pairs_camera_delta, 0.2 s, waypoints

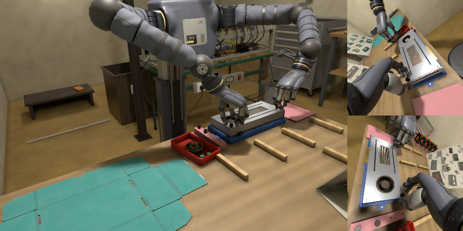R 195 21 850, 4 90 43, 100 -1 -6, 20, tips 15 29 125, 24 64 125, 6 64 125, -10 41 66, -22 40 59. L 415 -42 962, 5 90 42, 81 -28 51, 21, tips 16 -29 124, 24 -64 126, 6 -64 125, -10 -41 66, -21 -39 59. Base. Camera 468, -4 -90 -43

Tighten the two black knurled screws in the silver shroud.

R: position x=+0 y=+0 z=+0 rotation rx=-0.5 ry=-10.8 rz=-5.1 grip=+1 thumb thumb_x=+0 thumb_y=+0 thumb_z=+0 index index_x=+0 index_y=+0 index_z=+0 middle middle_x=+0 middle_y=+0 middle_z=+0 ring ring_x=+0 ring_y=+0 ring_z=+1 little little_x=+1 little_y=+0 little_z=+1 | L: position x=+0 y=+0 z=+0 rotation rx=-0.5 ry=-10.8 rz=-5.1 grip=+1 thumb thumb_x=+0 thumb_y=+0 thumb_z=+0 index index_x=+0 index_y=+0 index_z=+0 middle middle_x=+0 middle_y=+0 middle_z=+0 ring ring_x=+0 ring_y=+1 ring_z=+0 little little_x=+0 little_y=+0 little_z=+0 | base forward=+0 left=+0 turn_left=+0.0
